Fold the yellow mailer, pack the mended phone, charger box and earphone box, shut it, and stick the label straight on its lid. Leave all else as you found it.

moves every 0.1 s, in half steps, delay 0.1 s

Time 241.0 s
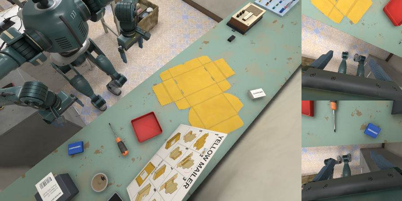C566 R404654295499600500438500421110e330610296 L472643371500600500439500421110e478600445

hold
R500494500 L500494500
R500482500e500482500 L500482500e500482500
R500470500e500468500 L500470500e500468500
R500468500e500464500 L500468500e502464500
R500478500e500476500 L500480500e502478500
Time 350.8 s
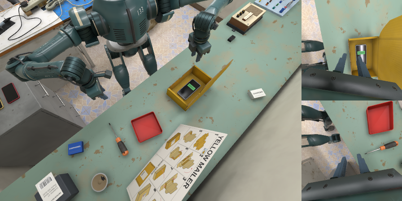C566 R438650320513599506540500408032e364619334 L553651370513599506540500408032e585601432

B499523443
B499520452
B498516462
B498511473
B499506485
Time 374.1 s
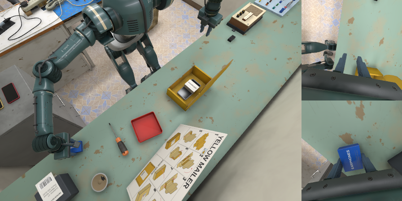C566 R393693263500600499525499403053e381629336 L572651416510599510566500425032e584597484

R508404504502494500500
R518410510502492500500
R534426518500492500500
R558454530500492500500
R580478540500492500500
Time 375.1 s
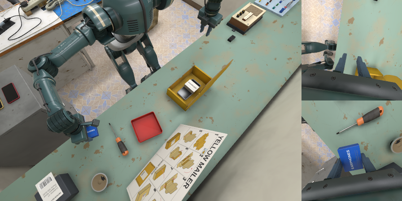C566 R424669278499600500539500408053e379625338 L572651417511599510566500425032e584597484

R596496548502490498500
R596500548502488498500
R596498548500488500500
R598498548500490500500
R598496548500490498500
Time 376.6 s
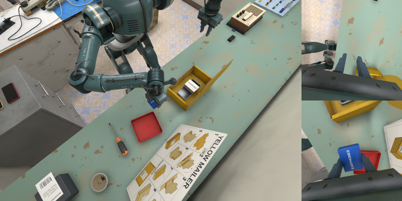C566 R502669318499600500562500421053e425625322 L572651417511599510566500425032e584597484

R594508550500494498500e590502510
R594510552500494500500e592502516
R594510552500496500500e594500524
R594508550500496498500
R594508550500494498500
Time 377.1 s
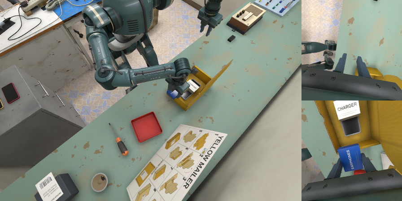C566 R527671332499600500566500425053e451625326 L572651417511599510566500425032e584597484

R588510550500494500500
R554506532
R518502510
hold
hold
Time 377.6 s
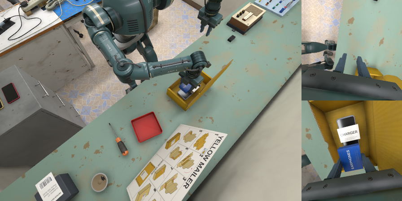C566 R542673340499600500568500427053e468625334 L572651417511599510566500425032e584597484

hold
hold
R496524494502500498500
R492552492
R494572494
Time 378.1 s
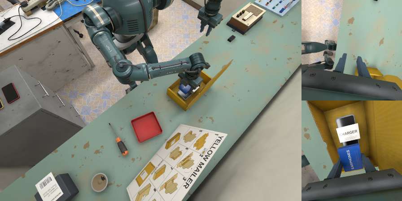C566 R541676339500600500568500427053e467626333 L572651417510599509566500425032e584597484

R498572498e496530500
R500558500e502520502
R500538500
R500524500
R500518500500500500515
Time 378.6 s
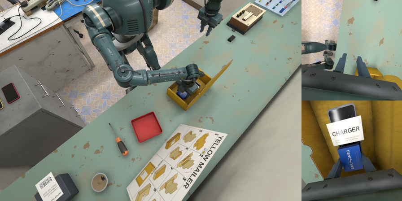C566 R541691339500600501568500427053e466634333 L572651417510599509566500425032e584597484

R500510500
hold
R500500500
hold
hold
R500460500 L502484458488500492540
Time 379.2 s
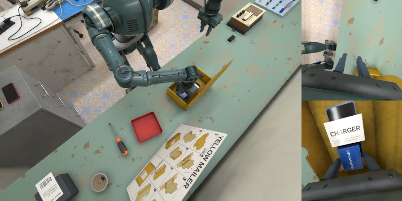C566 R541693339500600501568500427068e466635333 L572651417510599509566500425032e584597484

R500418500498500500463 L504466414474502484540
R496402496500500498500 L504458396468502480538
R490410490504500496500 L504458398468502480500
R474418474510500490500 L504458398468502482500e484472450
R458428458516500482500e430480466 L504458396468502482500
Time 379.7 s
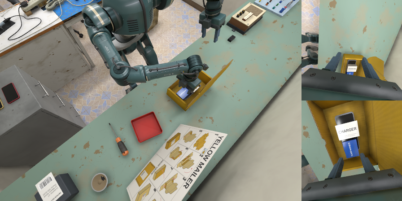C566 R539672337503600502568500427046e464627332 L573642394525596486563473427067e583592474

R448434446522500476500e414488464 L504456396468502480500
R448434444524500476500 L504456398468500480500
R450436444522500476500 L504456400468500480500
R456440442522500476500 L504456400468502482500
R478448432524500476500 L506462398470502482500
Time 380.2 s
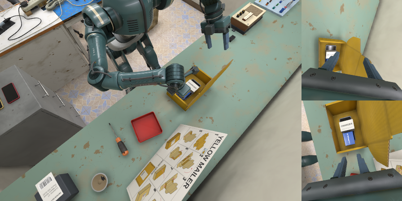C566 R526654323524595521568499426031e444624324 L574630367541582460555443439074e578586460

R502460424524500476500 L508472402476502484500
R520472424520500478500 L512492416484500490500
R528478428518500480500 L514508432492500496500
R524482444514500484500 L512514452
R514492472 L506510476
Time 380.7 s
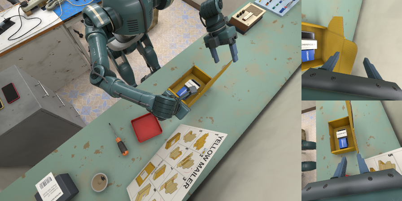C566 R528645304542582539568500427031e446623324 L577627344548571448548430448074e573587445

hold
R500500502500500500500
hold
hold
R520530508 L512520492
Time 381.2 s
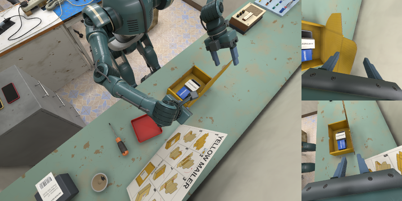C566 R529644302544580541568500427031e450622326 L577628343548571448548429448074e573588443

R536556514502498502500 L522538486500498500500
R536560518 L518540486
R524544518 L506524494
R518534518e498514500 L498508500
R518532518 Le498496502
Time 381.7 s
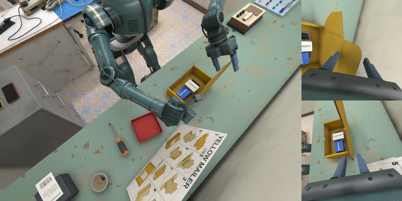C566 R536656306543580542569501427031e454627327 L580635340548571449549429448074e573591441

R512520510 L502502500
R504508504 L500500500
hold
R500500500500500500494
hold
R500500500500500500494
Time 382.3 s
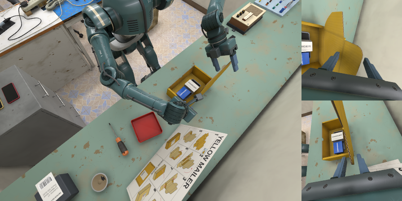C566 R538660308543580542569501427031e454629327 L581635340548571449549429448074e573591441

R500500500500500500494
hold
R500500500500500500494
hold
R500500500500500500495
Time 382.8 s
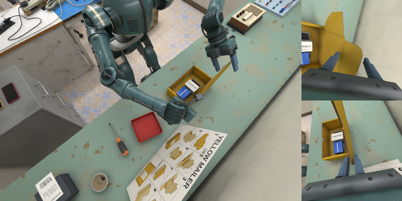C566 R538660308543580542569501427013e454629327 L581635340548571449549429448074e573591441

hold
R500500500500500500497
hold
hold
hold
R500500500500500500497
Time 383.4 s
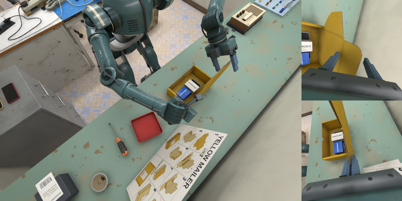C566 R538660308543580542569501427002e454629327 L581635340548571449549429448074e573591441

hold
hold
R500500500500500500504 L496504504498500498478
L494508508498500498460
L492510508498500498461
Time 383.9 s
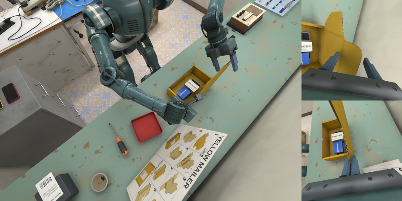C566 R538660308543580542569502427002e454629327 L580635341549570448548429449069e573591441

L492510508496500498500
L492512508496500498500
L492518508498500498466
L492524508498500496500
L496522506496500494500
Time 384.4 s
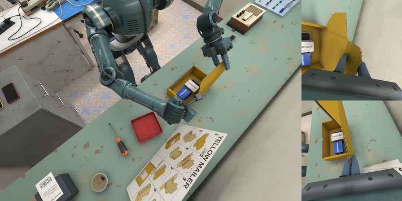C566 R538660308543580542569501427002e454629327 L578637343550567446546426451026e574591443

L496518506494500494500
L496512506494498496500
L498512504496498498500
L500510502498500498540
L500506502500500500540
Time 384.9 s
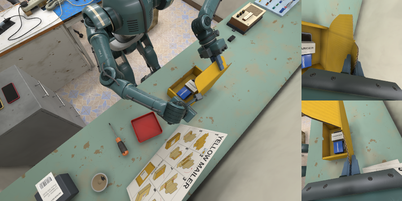C566 R538660308543580542569500427002e454629327 L576640345554563444543422454008e575591444

L500504502500500500540
L498500502500500500533
L496496504
L496492504
L500494506502500502500
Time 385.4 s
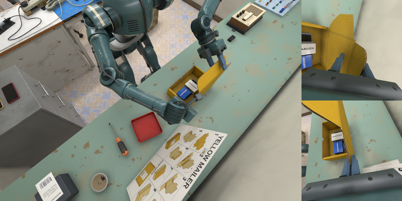C566 R538660308543580542569501427002e454629327 L576640345553563444543422454050e575591444

L512500512506502512500
L524504520512504522500
L532506526516504528500
L532508526518504530500
L532506526518504532500
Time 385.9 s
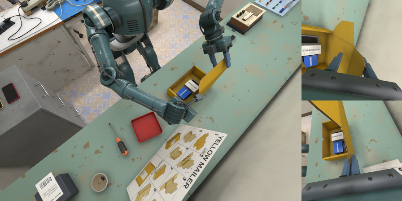C566 R538660308543580542569501427002e454629327 L580640349543574448552433447056e578593449

L534506528518506532500
L534504530518506532500
L532506530520506532500
L530508526520504532500
L530512524520504532500
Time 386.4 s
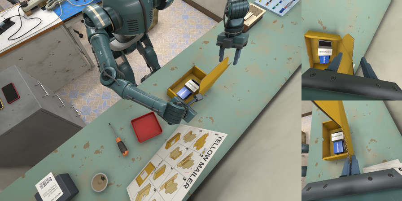C566 R538660308543580542569501427002e454629327 L589642357515591461566461435056e582598453

L526520520520506530500
L524528516518506530474
L520534510516504528500
L516538506514504524500
L506540500510502516500
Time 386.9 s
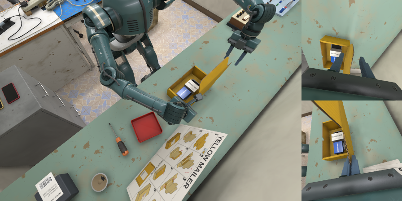C566 R538660308543580542569501427002e454629327 L595648362486596477569493428043e581605446

L498540496
L496526496
L500508500500500500500
hold
L500500500
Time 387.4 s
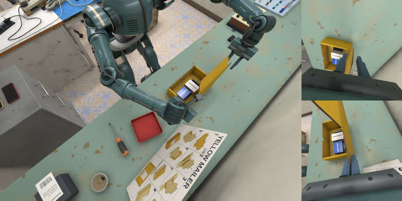C566 R538660308543580542569501427002e454629327 L596655362479596482569501427030e581609442

hold
hold
L500500500500500500495
hold
L500500500500500500495
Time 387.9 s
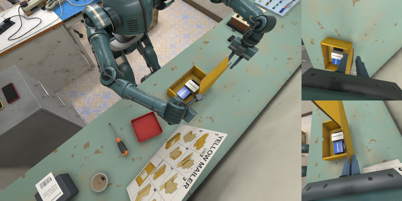C566 R538660308543580542569501427002e454629327 L596655362479596482569501427025e581609442

hold
L500500500500500500495
hold
L500500500500500500495
hold
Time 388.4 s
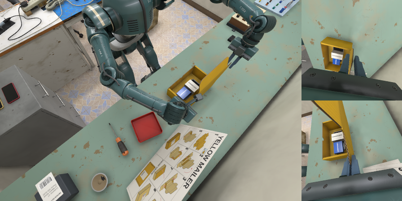C566 R538660308543580542569501427002e454629327 L596655362479596482569501427011e581609442

L500500500500500500497
hold
L500500500500500500497
hold
hold
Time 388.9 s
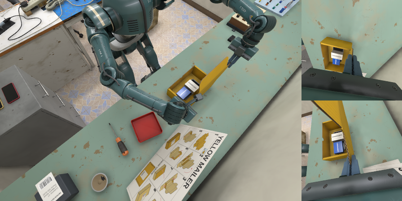C566 R538660308543580542569501427002e454629327 L596655362479596482569501427002e581609442

hold
hold
L500500500500500500505
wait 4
R498498504500516502500 L492500504500486500500
R494498510500532502500 L486500508500470500500e512484532
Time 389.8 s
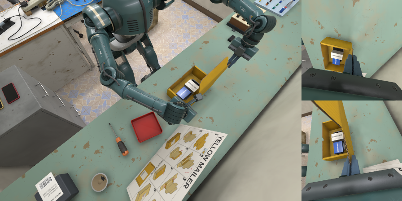C566 R538660308543580542569501427002e454629327 L596655362479596482569501428002e581609441

R492498516500538502500 L484498510500464500500
R492496516500536502500 L484498508502462500500
R494498516500536502500 L484498508502462500500
R494496516500536502500 L482498508502462500500
R496498516500538500500 L482498506500462500500
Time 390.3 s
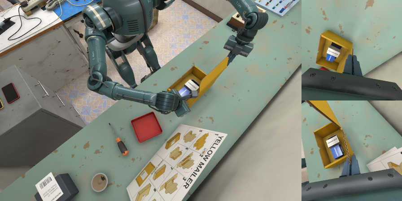C566 R536660311554580526542502409002e439632323 L593655364486596477588502453002e583606450

R498498516500538500500 L482500504500462500500
R500498516500536502500 L482500502502462500500
R502496516500536502500 L482498502502464500500
R502498516500536500500 L482498502500464500500
R502498516500536500500 L482500502500462498500
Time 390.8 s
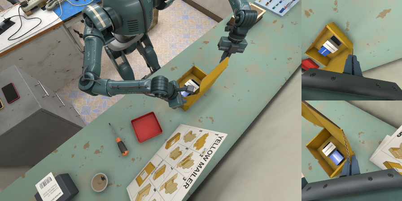C566 R535659315559581506508501400002e430632322 L588655366495596474599502486002e584603455

R502498516500536500500 L482500500500462498500
R502498516498538498500 L482500498498464498500
R504498516498538498500 L482500498496464498500
R506500516498536498500 L482500498496462498500e490478496
R506500516498536496500e520490500 L480502496496462498500e488476492
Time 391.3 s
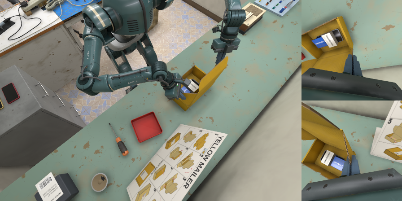C566 R535660319558580484473500404002e430631322 L584655366506596473598500521002e583599456

R504500518498536496500 L480502496496464498500
R504500518496536494500 L480504498494464498500
R506504518494534492500 L480506500490466496500
R506504516494534490500 L480508500488466494500
R504506516494534488500 L480508498488466494500
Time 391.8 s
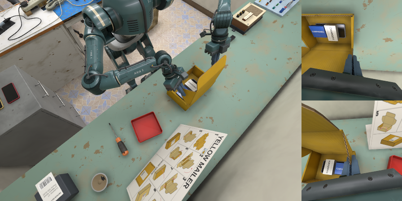C566 R536660324553576462443499418002e436630323 L578656365519594472585499552002e580593454

R504506516494534488500 L480508498486466494500
R504508518492532486500 L480510500484468494500
R498512518486524482500 L482516506480476488500
R494516516482516478500 L482520510478484484500e492484500
R490520514478508476500 L482524514474490480500
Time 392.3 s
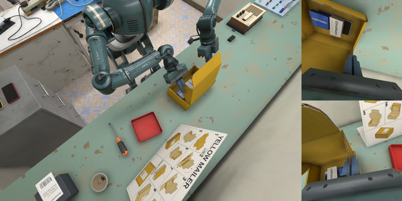C566 R537663328548565441422502438002e444634325 L573659366535587466567501574002e577589452

R488522514476504476500 L482528516474494478500
R488524512474502476500e492530504 L484530518474498478500
R488526510472498476500e490526504 L488530516476502476516
R488526506472496480500 L492530514480504476500
R490522504476494484500 L492524510482506480500
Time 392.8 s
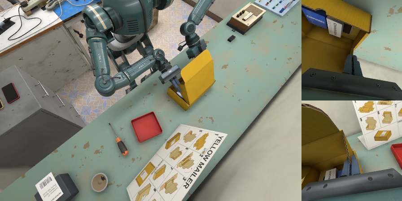C566 R534668332559536427421506439002e442642326 L569666370554567449565506576008e577590450

R494514502486496490500 L494514506488504488500e500514484
L496504504496502494503
L494494506500500498500
L488488512
L478478522
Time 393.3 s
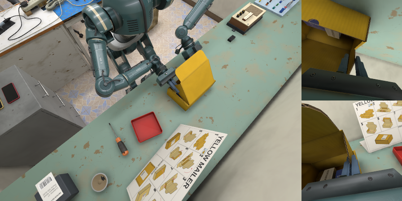C566 R532671332563522426423505436002e440646326 L567669372559556441568505573021e577593447

L470468530502504500540
L476464524508512502540e494464536
L484464512516522502540
L488466502520528502540
L490466500520530502540e510492560
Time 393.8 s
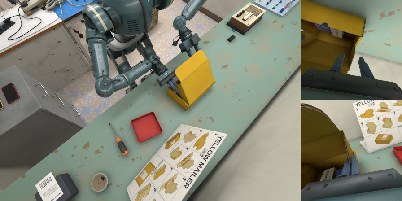C566 R532671332563522426423505436002e440646326 L561661377553560440574502567048e576586454

L494468500520530502540e510498558
L496468500522530502540
L492466500522532502535
L492466500520532502500
L494466502520530502500
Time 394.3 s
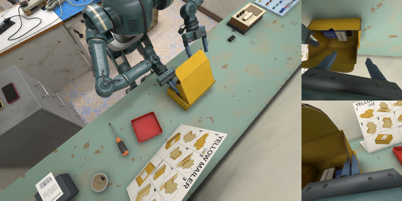C566 R532671332563522426423505436002e440646326 L559652377534573441590493543093e577582469

L494466502522530502500
L492468500522532502500
L492472498522532502500
L494476494522532502500
L494482490520532502500
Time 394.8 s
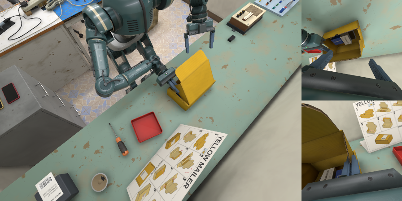C566 R532671332563522426423505436002e440646326 L557643377516584449598490514110e576580474

L494488484520532502500
L494492478522530502500
L494496472522530502500
L494500468520532502500
L496502466520532502500
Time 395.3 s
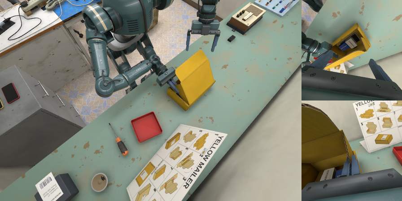C566 R532671332563522426423505436002e440646326 L556639373501593464598493484110e576582464

L496504466520530502500
L496504466520530502500
L498504466520530502500
L498502466522530502500
L498502466522530502500
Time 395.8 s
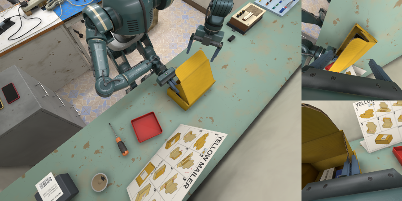C566 R532671332563522426423505436002e440646326 L555640364491598484590501456110e573586446

L498502466520532502500
L500504466520532500500e450512426
L498502466520530500500e440514422
L498500468518528502500e440524426
L500502480512518502500
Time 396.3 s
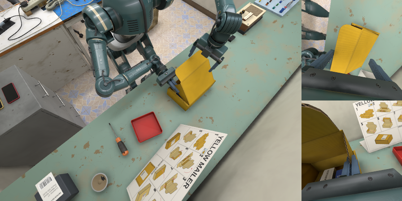C566 R532671332563522426423505436002e440646326 L554640355488599507573514433110e561591425

hold
hold
hold
hold
hold
L500516498
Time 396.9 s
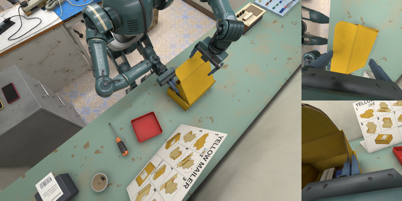C566 R532671332563522426423505436002e440646326 L554641352487598514567518428110e556594419

L500532498498502500495
L498540502498502498500
L496538504496502496495
L492536508494502494500
L490536510492500494495
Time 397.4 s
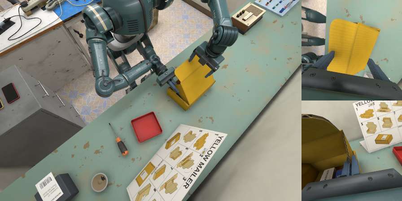C566 R532671332563522426423505436002e440646326 L553648352489599512566516427100e559595421

L492538510494500494500
L494540508494500494495
L496542506490500490500
L500538502482500484495
L504528496476500478500
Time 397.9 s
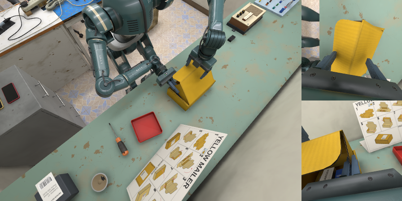C566 R532672333563522426423505436002e440647326 L551657355495600505567507426090e564595426

L506518492474500476495
L506510492480500482500
R500498502500500500512 L504506494486500490495
L504504496492500494500
L502500498496500498495
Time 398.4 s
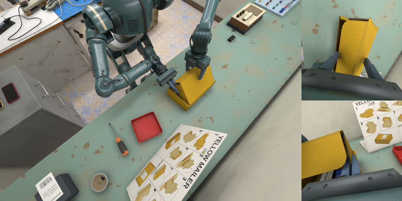C566 R532671332563523426423505436008e440646326 L552661354511599488566484427075e566591431

L502500498
L502500498500500500495
hold
L500502500500500498495
R492498510
